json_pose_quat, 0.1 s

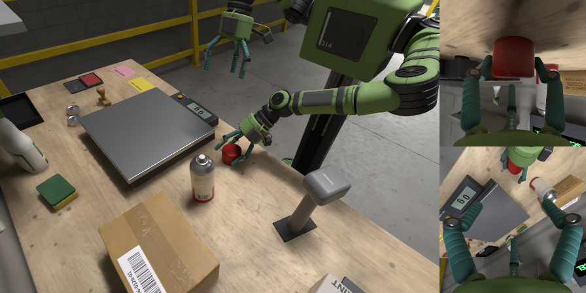R 531 -130 1161, 36 14 -92, 7 98 17, 102. L 588 -58 936, 63 -33 -71, 9 93 -35, 73. Camera 963 283 1470, -50 -50 -71, -72 69 3
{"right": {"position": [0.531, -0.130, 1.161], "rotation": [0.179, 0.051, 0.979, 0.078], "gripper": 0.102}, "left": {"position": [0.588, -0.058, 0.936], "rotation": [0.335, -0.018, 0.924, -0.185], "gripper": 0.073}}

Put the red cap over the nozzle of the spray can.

{"left": {"position": [0.588, -0.058, 0.940], "gripper": 0.070}}
